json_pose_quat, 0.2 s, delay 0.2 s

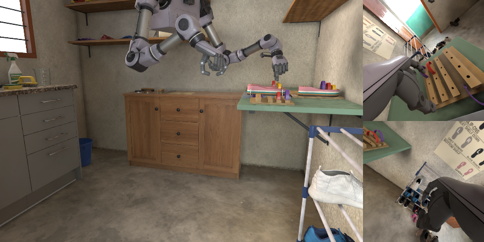R 439 -300 1016, 0 0 -100, 94 34 0, 12, tips 15 27 108, 23 65 110, 5 44 74, -11 40 66, -27 38 59. L 515 315 987, 12 3 -99, -46 89 -3, 54, tips 15 1 124, 25 -93 126, 5 -43 74, -11 -40 66, -27 -37 60. Base. Camera 928 -1146 1049, -59 78 -22, 79 61 0
{"right": {"position": [0.439, -0.300, 1.016], "rotation": [0.000, -0.575, -0.818, 0.001], "gripper": 0.012, "thumb": [0.015, 0.027, 0.108], "index": [0.023, 0.065, 0.110], "middle": [0.005, 0.044, 0.074], "ring": [-0.011, 0.040, 0.066], "little": [-0.027, 0.038, 0.059]}, "left": {"position": [0.515, 0.315, 0.987], "rotation": [0.060, -0.236, 0.970, 0.001], "gripper": 0.054, "thumb": [0.015, 0.001, 0.124], "index": [0.025, -0.093, 0.126], "middle": [0.005, -0.043, 0.074], "ring": [-0.011, -0.040, 0.066], "little": [-0.027, -0.037, 0.060]}, "base": [0.000, 0.000, 0.000]}

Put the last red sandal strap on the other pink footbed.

{"right": {"rotation": [0.001, -0.574, -0.819, 0.000], "little": [-0.027, 0.037, 0.059]}, "left": {"position": [0.548, 0.222, 0.978], "rotation": [0.084, -0.234, 0.969, 0.003], "index": [0.024, -0.093, 0.126], "middle": [0.005, -0.044, 0.074], "little": [-0.027, -0.038, 0.060]}}
